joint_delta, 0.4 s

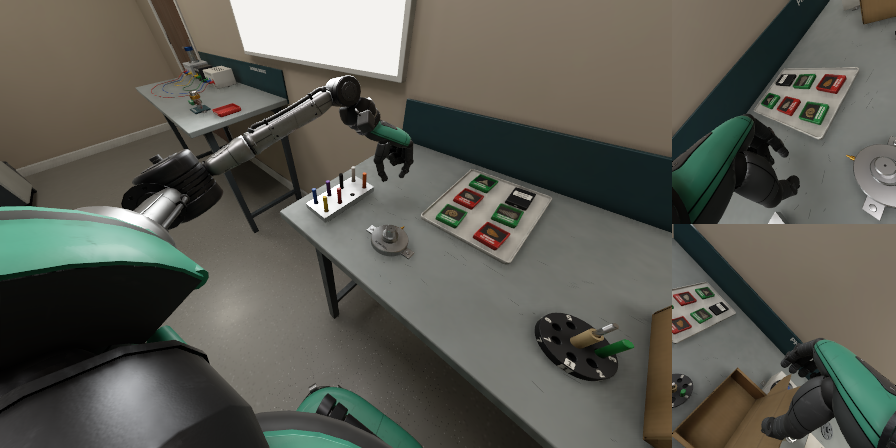R joints 124 77 -67 106 -89 103 -151, 419 -356 1252, 0 0 -100, 100 -1 0, 70, tips 15 4 125, 21 89 126, 4 89 125, -12 90 122, -27 88 109. L joints 71 52 -54 89 88 -67 -18, 584 200 971, -1 -8 -100, -68 73 -5, 15, tips 15 -25 124, 15 -68 126, 6 -43 74, -10 -41 66, -21 -40 59. Torso joints 240. Base. Head 33 40. Camera 127 46 1293, 55 42 -72, 54 -84 -7

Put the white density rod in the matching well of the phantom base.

R499501499501500499500501t500500500i500500500m500500500r500500500l499503499 L536488511317551447305500t500499500i500500500m500500500l500500500 B500500500
